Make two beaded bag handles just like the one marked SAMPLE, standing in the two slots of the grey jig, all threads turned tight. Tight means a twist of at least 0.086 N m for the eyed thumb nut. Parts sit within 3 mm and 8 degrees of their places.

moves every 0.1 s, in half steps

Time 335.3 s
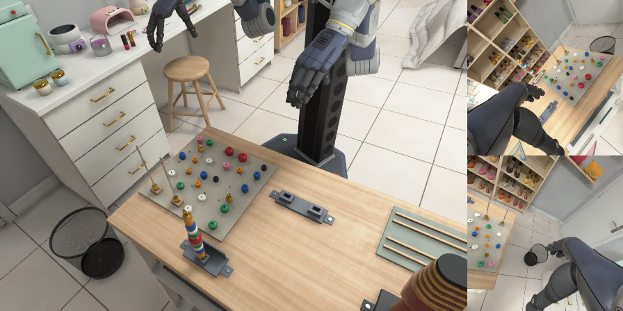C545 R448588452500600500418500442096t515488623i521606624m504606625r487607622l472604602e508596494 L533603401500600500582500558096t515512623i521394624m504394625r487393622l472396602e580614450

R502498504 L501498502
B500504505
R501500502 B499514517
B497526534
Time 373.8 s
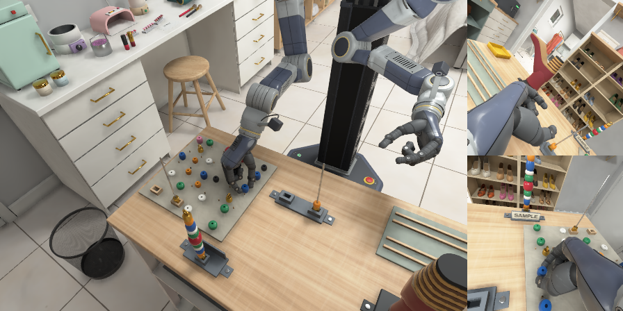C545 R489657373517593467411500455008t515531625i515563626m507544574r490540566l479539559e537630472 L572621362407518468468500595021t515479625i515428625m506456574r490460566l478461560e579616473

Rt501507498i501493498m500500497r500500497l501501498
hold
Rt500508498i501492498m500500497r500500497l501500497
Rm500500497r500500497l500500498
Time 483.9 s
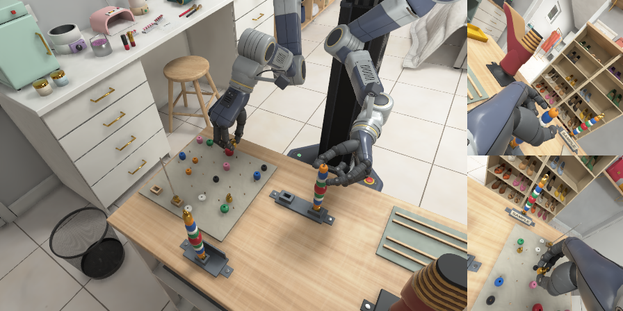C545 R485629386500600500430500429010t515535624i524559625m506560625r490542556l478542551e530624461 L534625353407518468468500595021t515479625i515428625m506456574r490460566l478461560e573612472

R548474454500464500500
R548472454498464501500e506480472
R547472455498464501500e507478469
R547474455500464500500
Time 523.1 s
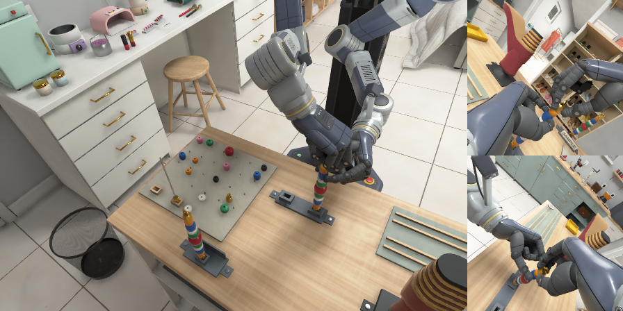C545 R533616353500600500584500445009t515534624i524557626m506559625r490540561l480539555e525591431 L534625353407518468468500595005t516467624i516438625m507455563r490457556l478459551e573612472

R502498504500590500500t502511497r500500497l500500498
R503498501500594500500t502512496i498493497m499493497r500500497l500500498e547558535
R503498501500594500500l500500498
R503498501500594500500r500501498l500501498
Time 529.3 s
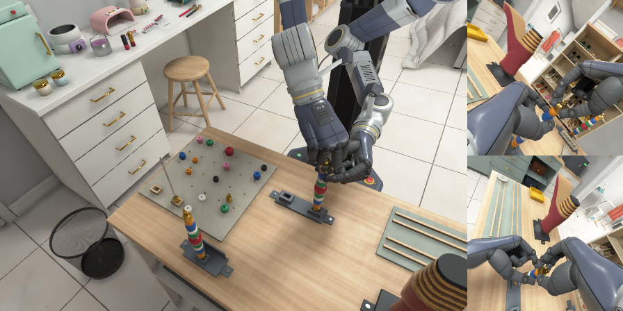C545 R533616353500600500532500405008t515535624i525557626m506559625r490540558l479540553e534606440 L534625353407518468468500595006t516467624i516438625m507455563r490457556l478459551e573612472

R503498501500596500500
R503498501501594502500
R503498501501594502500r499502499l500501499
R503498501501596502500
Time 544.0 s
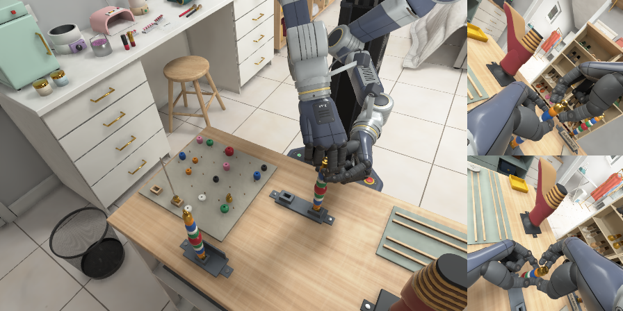C545 R533616353499600500527500404022t514528624i523566625m506566625r490540566l479539559e536606440 L534625353407518468468500595005t515467624i515438625m507455563r490457556l478459551e573612472

R501498502500404500500
R499498503502406499500
R499498503502410499500
R501498502499418498500t501505500i500495500m500495500
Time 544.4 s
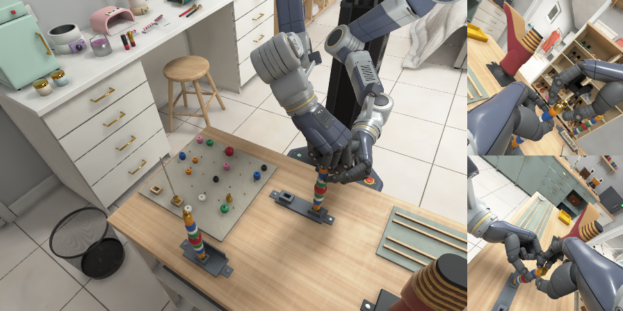C545 R533616353499600500584501445022t514528624i523566625m506566625r490540566l479539559e527593432 L534625353407518468468500595005t515467624i515438625m507455563r490457556l478459551e573612472

R501498502499434498500
R501498502500456500500i500495500m500495500
R500498504500480500500t500504500i500495500m500495500
Rt500499500i500495500m500495500
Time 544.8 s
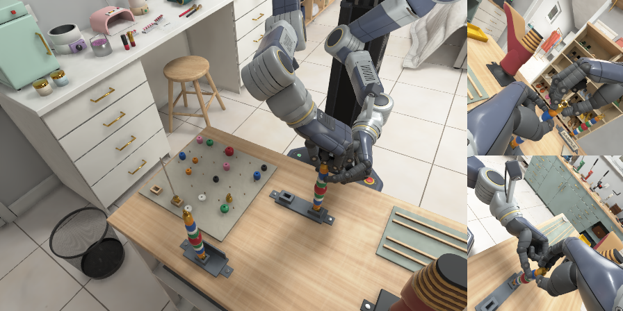C545 R533616353500600500598500478012t515533624i523560626m506560626r490540566l479539559e521579428 L534625353407518468468500595005t515467624i515438625m507455563r490457556l478459551e573612472

R499498503500500500500t499500500i500498500m500499500
R501500502t500505498i500498499m500498498
Rt501512497i499497499m500497498r500500497l500500498
R501500502500508500500t501514496i499495498m500494497l501500497
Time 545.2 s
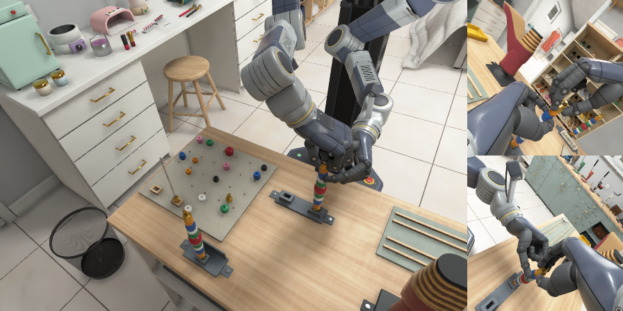C545 R533616353500600500598500478010t515533624i524559626m506559625r490540565l479539559e521579427 L534625353407518468468500595005t515467624i515438625m507455563r490457556l478459551e573612472

R502498504500526500500t501508497i499496498m500496498r500500497
R502498504500548500500t500507498r500500497l501501498
R502498504500568500500t501507498r500500497l500500498
R501498502500582500500r500500497l500500498e542576535
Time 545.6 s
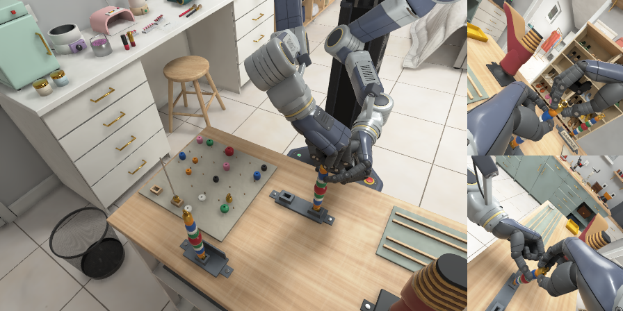C545 R533616353500600500584500446009t513534624i524558625m507559625r490540561l479540555e526593432 L534625353407518468468500595005t515467624i515438625m507455563r490457556l478459551e573612472

R503498501500590500500t504507498r500500497l500500498
R503498501500594500500t504509498m499495498l500501498
R503498501501596502500t505507498r500501498l500501498
R501498502501596502500l500501498
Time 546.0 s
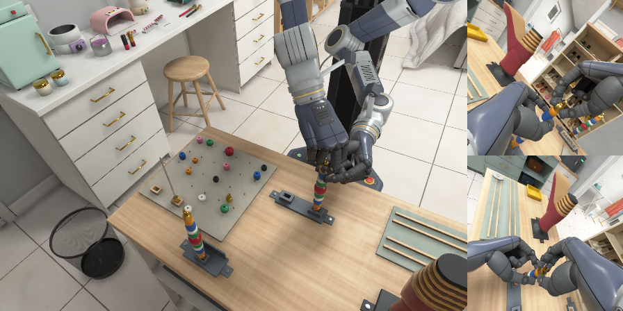C545 R533616353500600500528500404009t513534624i524558625m506559625r490540558l479541553e535606440 L534625353407518468468500595005t515467624i515438625m507455563r490457556l478459551e573612472

R501498502498596501500t505508498i499496499m500495498r500501498e544514517
R503498501500596500500t504510498i499495499r499501499l500501499
R503498501500596500500t504511497i499494498m500494498r499501499
R503498501501596502500r499501499
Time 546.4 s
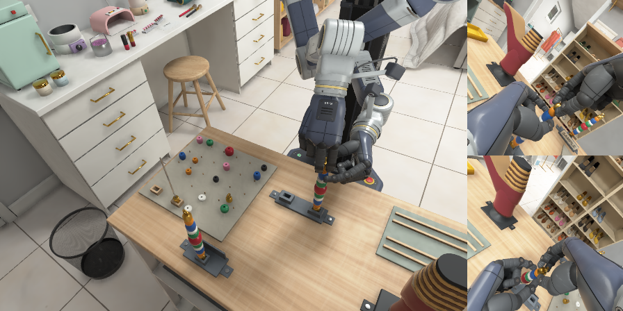C545 R533616353501600500457500410009t514535624i524558625m506559625r490542557l478542551e544606442 L534625353407518468468500595005t515467624i515438625m507455563r490457556l478459551e573612472

R501500502501596502500t505511496r500502499
R501498502500592500500m500494497
R501498502500574500500t505509497i498496498
R501498502501552502500t504505499i499498499m500497499
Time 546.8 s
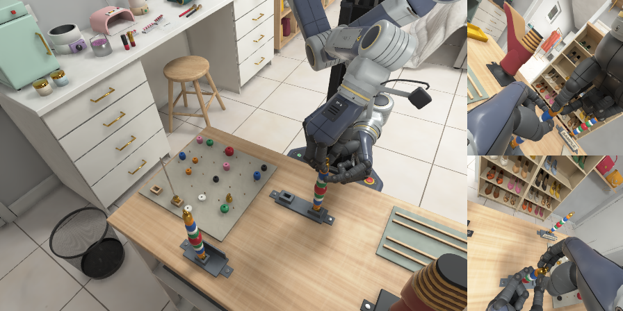C545 R534616353500600500410500456009t514535624i524558625m506559625r490543556l478542551e550596437 L535625353407518468468500595005t515467624i515438625m507455563r490457556l478459551e573612472

R500498504501528502500t501502500i500499500m500499500
Rt500499500i500501500m500501500r500499500
Rt500498500i500502500m500502500
R501498502t500497500i500503500m500503500
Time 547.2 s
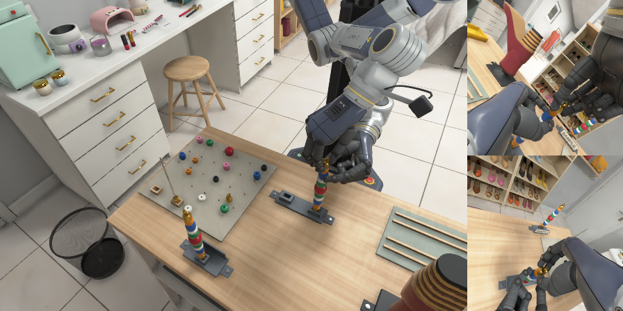C545 R533616353499600500406500467013t514533624i524560625m506560625r490542556l478542551e550593435 L535625353407518468468500595005t515467624i515438625m507455563r490457556l478459551e573612472

Rt500496500i500504500m500505500
Rt501497500i500504500r500499502l500500503
Rt501498500m500503500r500498506l501498505
Rt501499500r500499505l500499503
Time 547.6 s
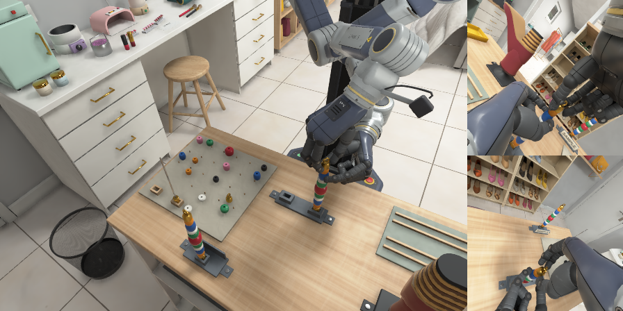C545 R533616353500600500406500467021t514529624i524565625m506565625r490541559l478541554e550592435 L535625353407518468468500595005t515467624i515438625m507455563r490457556l478459551e573612472

Ri499501500l501498504
Rr500500502
Rr500500502l501499503
Rr500500502l500500502
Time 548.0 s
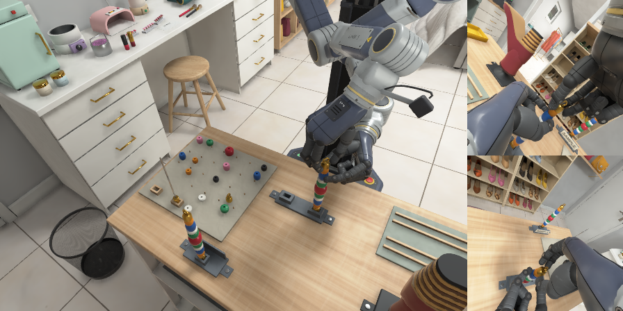C545 R534616353500600500406500467022t515529624i523566625m506566625r490541563l479539558e550592435 L535625353407518468468500595005t515467624i515438625m507455563r490457556l478459551e573612472

Rr500500502l500500502
Rr500500502
R499498503498496501500r500500502
R499500503498478501500
R501500502499458498500
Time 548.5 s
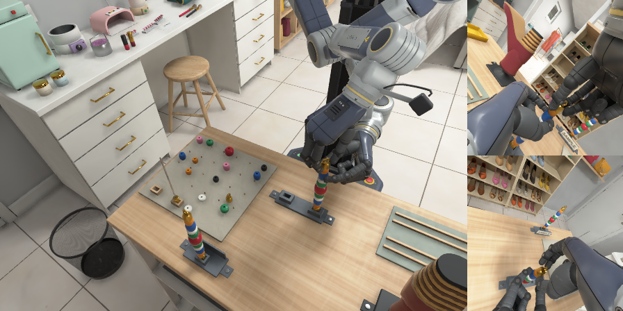C545 R533616353499600500408499460022t515529624i523566625m506566625r490541566l479539560e550595436 L535625353407518468468500595005t515467624i515438625m507455563r490457556l478459551e573612472

R499498503502434499500
R499498503500418500500
R499500503500412500500 Lt500487496i502514495
R497500503500410500500
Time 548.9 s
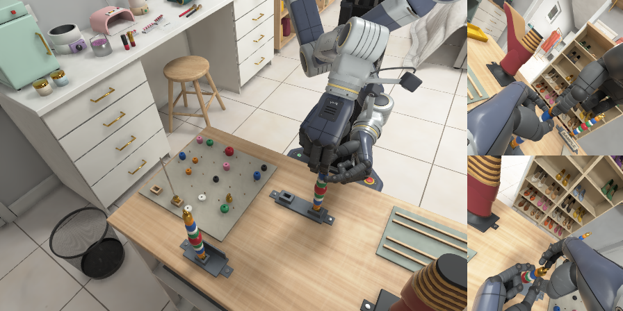C545 R533616353500600501446500416022t515529624i523566625m506566625r490541566l479539560e546605442 L535625353407518468468500595005t515467624i515438625m507455563r490457556l478459551e573612472

R499498503500408500500
R499498503499410498500
R499498503499410498500
R499498503500414500500t500504500i500496500m500495500e468480480
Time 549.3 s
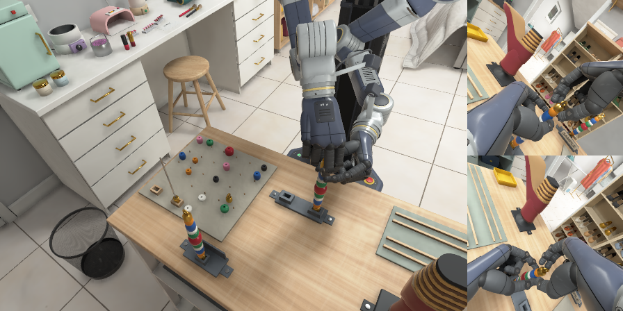C545 R533616353500600500512500401022t515529624i523566625m506566625r490541566l479539560e538607442 L534625353407518468468500595005t515467624i515438625m507455563r490457556l478459551e573612472

R501498502500430500500
R501500502499450498500t500504500i500496500m500495500
R501500502499476498500t500503500i500496500m500494500
R501498502500494500500t500503500i500496500
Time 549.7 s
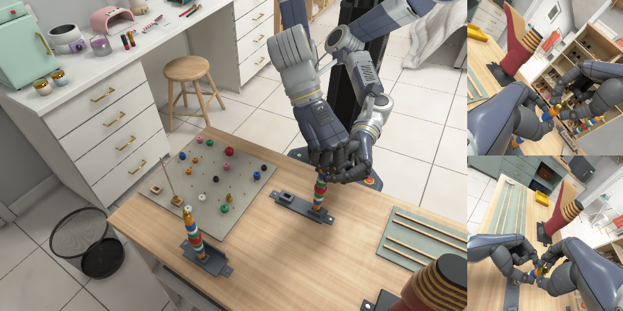C545 R533616353500600500549500413013t515533624i523561625m506560626r490541566l479539560e533603438 L534625353407518468468500595006t515467624i515438625m507455563r490457556l478459551e573612472

Rt500499500i500495500m500499499
Rt500502500i500499500m500498499
Rt501508498i499498499m500495498r500500499l500500499
R501500502500504500500t501510497i499498498m500494498r500500497l501500497
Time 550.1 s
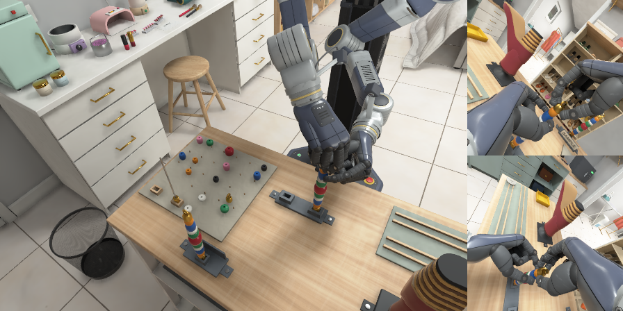C545 R533616353500600500549500413011t515533625i524559626m506558626r490541566l479539560e533603438 L534625353407518468468500595006t515467624i515438625m507455563r490457556l478459551e573612472

R501500502500522500500i499497498
R501498502500542500500t501509498i500495499m499494498r500500497l501500497
R501498502500564500500r500500497l501500497
R501500502500582500500
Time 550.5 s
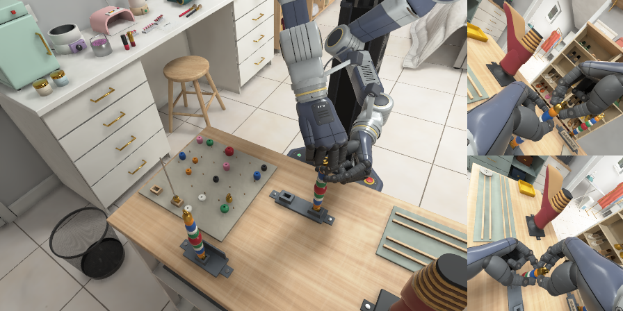C545 R533616353500600500520500402010t513534624i524558625m506558626r490540562l479539556e537606441 L534625353407518468468500595006t515467624i515438625m507455563r490457556l478459551e573612472

R503500501500590500500t504510497m500493497r500500497l500500498
R503498501500592500500t505511497i498495498l500500498
R503500501501592502500t506512496i498494497r500501497l500500498
R503500501501590502500t506513496i498494498m500494497l500501498
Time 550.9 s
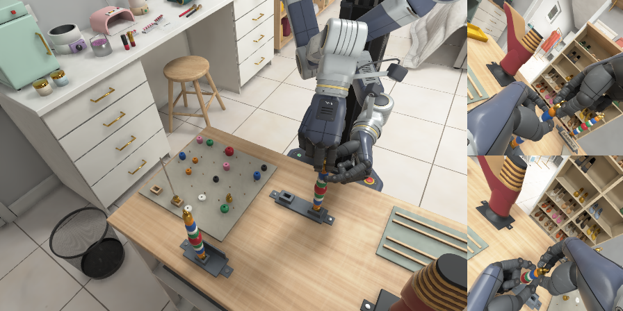C545 R533616353500600500453500412008t512535624i524558625m506557626r491540559l479539553e544606442 L535625353407518468468500595006t515467624i515438625m507455563r490457556l478459551e573612472

R503498501501590502500
R503498501500588500500t507512496r499501499
R501498502500570500500m499493497r499501499l500501499
R501498502501548502500t505509498i499496499m500495498
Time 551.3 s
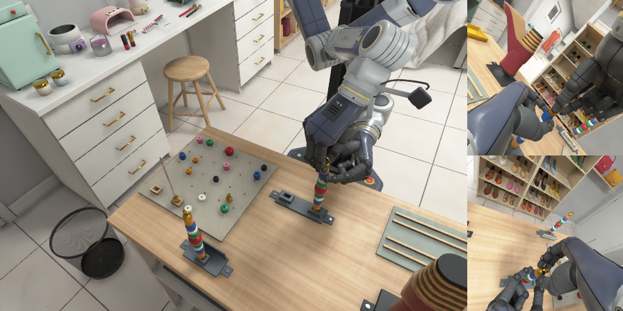C545 R533616353500600500410500456008t513535624i524558625m506557626r490542557l479541552e550596437 L535625353407518468468500595005t515467624i515438625m507455563r490457556l478459551e573612472

R502498504501526502500t501503500i500499500m500499500r501500500l501500500 Lt501487496
Rt500499500i500501500m500501500r501499501l500499501
Rt500498500i500502500m500502500
Rt500497500i500503500m500503500
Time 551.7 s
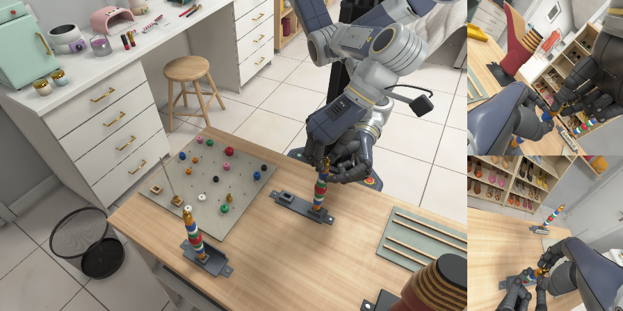C545 R534616353499600500406499467012t512533624i525560626m506559626r491541557l478540552e550593435 L535625353407518468468500595006t515467624i515438625m507455563r490457556l478459551e573612472

Rt500496500i500504500m500505500
Rt502496500i499505499m500507499r499500503l500500502
R499498503m500504499r499499504l501499505
Ri500502500
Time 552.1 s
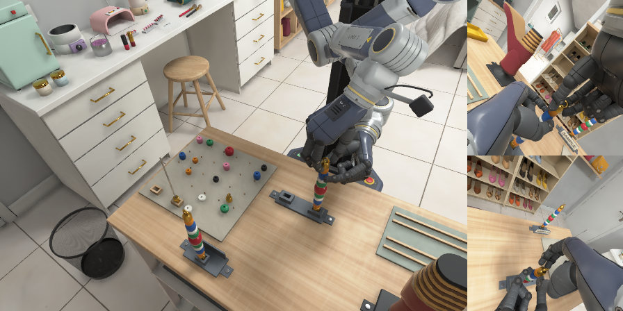C545 R534616353499600500406500466022t513529624i524565625m506566625r490540560l478540554e550593435 L535625353407518468468500595006t515467624i515438625m507455563r490457556l478459551e573612472

Rt501499500r500500502l500500503
Rr500500502l500500503
Rr500500502l500500502
Rt501500500r500500502
Rr500500502l500500501
Rr500500502
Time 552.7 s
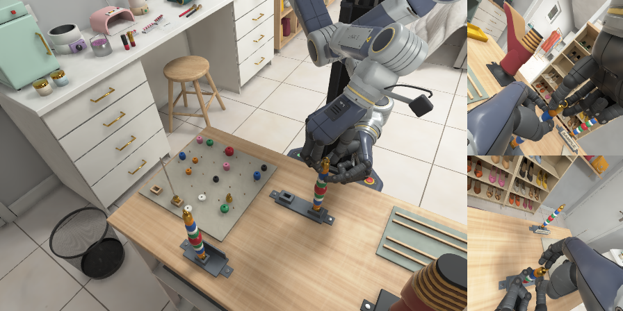C545 R533616353500600500406500466023t515528624i524566625m506566625r490540565l478539559e550593435 L535625353407518468468500595006t515467624i515438625m507455563r490457556l478459551e573612472

R501500502500496500500
R501500502500482500500
R499500503500462500500
R500500504499440498500e495546526
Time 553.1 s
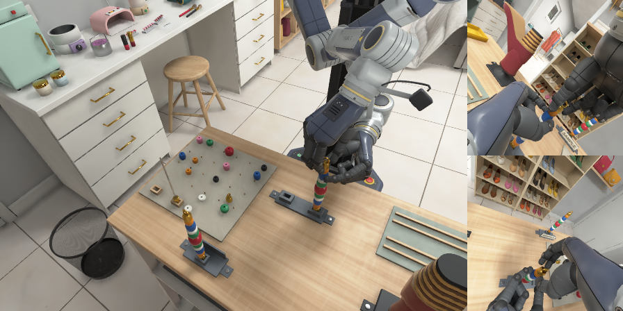C545 R533616353500600500415500447023t515528624i524566625m506566625r490540566l478539560e549597437 L535625353407518468468500595006t515467624i515438625m507455563r490457556l478459551e573612472

R500498504500430500500
R500498504498440501500
R499498503500456500500
R499500503500478500500
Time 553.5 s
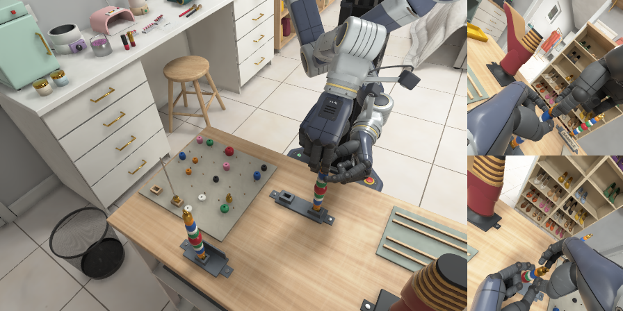C545 R533616353500600500443500418023t515528624i524566625m506566625r490540566l478539560e547605442 L534625353407518468468500595006t515467624i515438625m507455563r490457556l478459551e573612472

hold
hold
Rt500505500i499495500m500495500
R501498502
Ri500495500m500495500
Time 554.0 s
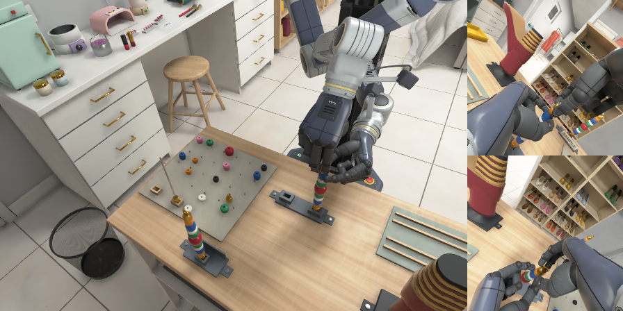C545 R533616353500600500443500418016t515531624i524562626m506562625r490540566l478539560e547605442 L535625353407518468468500595006t515467624i515438625m507455563r490457556l478459551e573612472

Rt500504500i500495500m500495500
Rt500504500i500499500m500495500
Rt500501499i500498499m500499499
Rt501511496i499494497m500496497r500500499l501500499
Rt502519493i498490497m499492496r500500497l501500497
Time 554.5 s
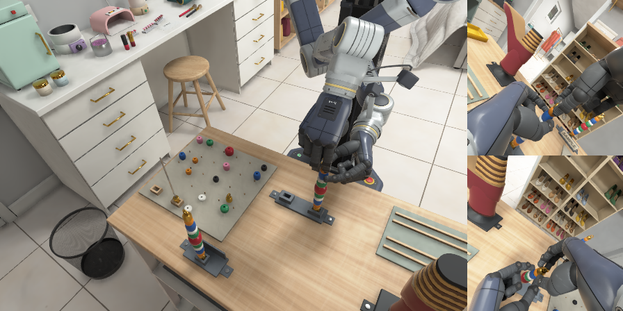C545 R533616353500600500443500418011t515534624i524560625m506560625r490540565l478539559e547605442 L535625353407518468468500595006t515467624i515438625m507455563r490457556l478459551e573612472

hold
Rt502517494i498490497r500500497l501500497
Rr500500497l501501497
R501498502
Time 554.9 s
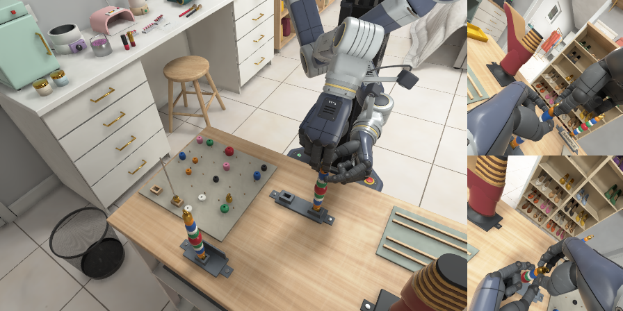C545 R533616353500600500443500418008t515535624i524560626m505557624r490540561l479539556e547605442 L535625353407518468468500595006t515467624i515438625m507455563r490457556l478459551e573612472

Ri498489496r500500497l500500498
Rr500501497l500500498
R501498502500504500500
R501498502500518500500
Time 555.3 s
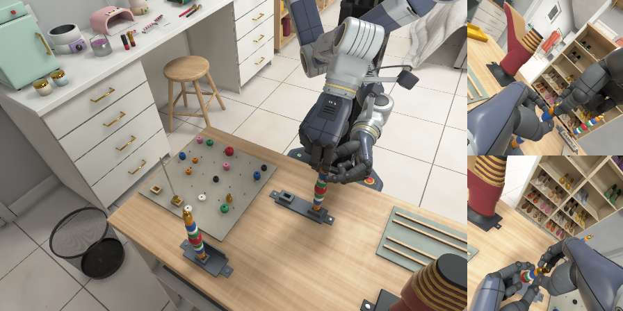C545 R533616353500600500442500419008t515535624i524560625m505557624r490541558l479540553e547605442 L535625353407518468468500595006t515467624i515438625m507455563r490457556l478459551e573612472

R503498501500536500500r500501498l500501499
R503498501500558500500
R501498502500572500500t503518494l500501499
R501498502500562500500t504520492i498489496m500492496r499501499l500501499
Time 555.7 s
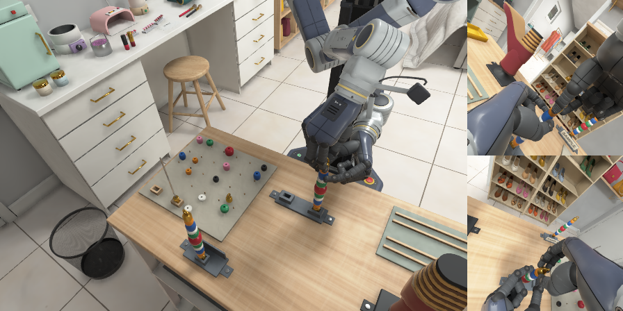C545 R534616353500600500414500448008t512536623i524558625m505558625r490541556l478541552e550598438 L534625353407518468468500595006t515467624i515438625m507455563r490457556l478459551e573612472

R501498502500544500500t506520492m500491495
R499498503500522500500m500490495r499502499
R499498503500506500500t506513496i498493498m500492497r500501500
Rt502504499i499498499m500497499r500499500
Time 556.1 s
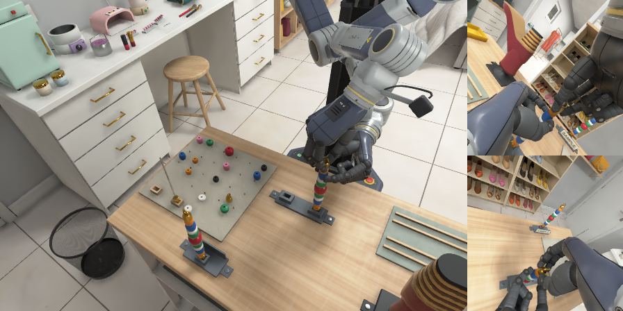C545 R534616353500600500406500466007t511536623i524557625m506559625r490543556l478542551e551593435 L534625353407518468468500595006t515467624i515438625m507455563r490457556l478459551e573612472

Rt500499500i500501500m500501500
Rt500498500i500503500m500502500
Rt501497500i500504500m500503500 Lt502487497
Rt501496500i500505500m500504500r500500501l500500501
